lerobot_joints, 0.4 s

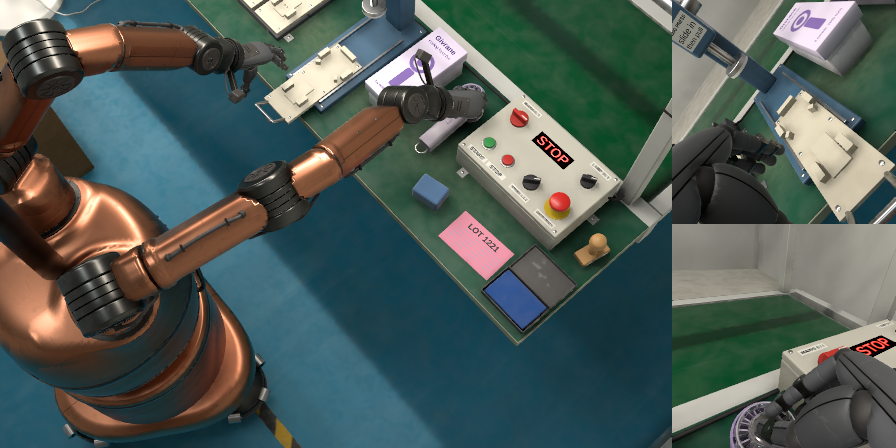R joints 11 75 22 33 99 -29 -77, 815 -239 79, 56 36 -74, 56 -83 2, 0, tips 13 30 105, 14 46 106, 5 36 62, -8 34 55. L joints -58 46 -52 112 33 7 -12, 518 45 109, 0 0 -100, -100 0 0, 81, tips 13 10 103, 18 -89 104, 3 -89 105, -11 -90 102. Torso joints 19. Camera 112 -803 1513, 21 34 -92, 77 -64 -6
{"right_j1.pos": 10.9, "right_j2.pos": 75.2, "right_j3.pos": 22.0, "right_j4.pos": 32.9, "right_j5.pos": 98.8, "right_j6.pos": -28.8, "right_j7.pos": -76.8, "right_grip.pos": 0, "right_thumb_x.pos": 12.8, "right_thumb_y.pos": 30.0, "right_thumb_z.pos": 104.9, "right_index_x.pos": 13.7, "right_index_y.pos": 46.4, "right_index_z.pos": 106.1, "right_middle_x.pos": 5.3, "right_middle_y.pos": 36.4, "right_middle_z.pos": 61.9, "right_ring_x.pos": -8.3, "right_ring_y.pos": 34.1, "right_ring_z.pos": 55.5, "left_j1.pos": -58.3, "left_j2.pos": 45.6, "left_j3.pos": -51.9, "left_j4.pos": 112.1, "left_j5.pos": 32.6, "left_j6.pos": 6.7, "left_j7.pos": -12.3, "left_grip.pos": 100, "left_thumb_x.pos": 12.6, "left_thumb_y.pos": 10.3, "left_thumb_z.pos": 103.3, "left_index_x.pos": 17.8, "left_index_y.pos": -89.0, "left_index_z.pos": 104.3, "left_middle_x.pos": 3.4, "left_middle_y.pos": -89.5, "left_middle_z.pos": 105.3, "left_ring_x.pos": -10.6, "left_ring_y.pos": -90.1, "left_ring_z.pos": 102.1, "t1.pos": 18.6}

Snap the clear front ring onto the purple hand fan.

{"right_j1.pos": 10.9, "right_j2.pos": 72.8, "right_j3.pos": 22.5, "right_j4.pos": 34.9, "right_j5.pos": 99.0, "right_j6.pos": -29.9, "right_j7.pos": -76.9, "right_grip.pos": 58, "right_thumb_x.pos": 12.7, "right_thumb_y.pos": -7.0, "right_thumb_z.pos": 103.9, "right_index_x.pos": 12.8, "right_index_y.pos": 83.3, "right_index_z.pos": 105.2, "right_middle_x.pos": 5.2, "right_middle_y.pos": 36.4, "right_middle_z.pos": 62.0, "right_ring_x.pos": -8.3, "right_ring_y.pos": 34.1, "right_ring_z.pos": 55.6, "left_j1.pos": -58.3, "left_j2.pos": 45.7, "left_j3.pos": -51.9, "left_j4.pos": 112.1, "left_j5.pos": 32.6, "left_j6.pos": 6.7, "left_j7.pos": -12.3, "left_grip.pos": 100, "left_thumb_x.pos": 12.6, "left_thumb_y.pos": 10.3, "left_thumb_z.pos": 103.3, "left_index_x.pos": 17.8, "left_index_y.pos": -89.0, "left_index_z.pos": 104.3, "left_middle_x.pos": 3.4, "left_middle_y.pos": -89.5, "left_middle_z.pos": 105.3, "left_ring_x.pos": -10.6, "left_ring_y.pos": -90.1, "left_ring_z.pos": 102.1, "t1.pos": 18.6}
